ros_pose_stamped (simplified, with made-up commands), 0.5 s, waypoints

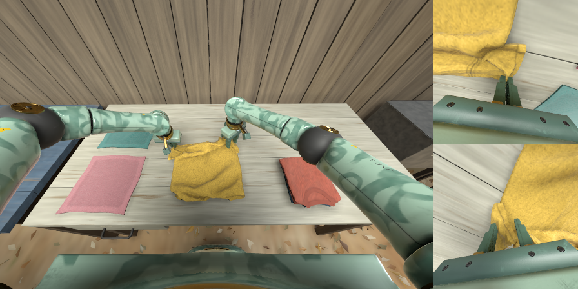R 570 -72 834, 0 0 -100, -68 74 0, 37. L 577 215 811, 26 1 -97, 0 100 1, 4. Base. Head 0 52. Camera 137 0 1380, 61 0 -79, 0 -100 0
right_pose: {position: {x: 0.5701, y: -0.0722, z: 0.8341}, orientation: {x: 0.363, y: -0.932, z: -0.002, w: 0.000}}
right_gripper: {position: 0.0373}
left_pose: {position: {x: 0.5766, y: 0.2151, z: 0.8111}, orientation: {x: 0.001, y: 0.991, z: 0.004, w: 0.130}}
left_gripper: {position: 0.0040}
base: {forward: 0.0000, left: 0.0000, turn_left: 0.000}
head: {pan: -0.001, tilt: 0.909}

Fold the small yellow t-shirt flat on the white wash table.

right_pose: {position: {x: 0.5700, y: -0.0690, z: 0.8076}, orientation: {x: 0.363, y: -0.932, z: -0.002, w: 0.000}}
left_gripper: {position: 0.0058}
base: {forward: 0.0001, left: -0.0002, turn_left: 0.000}
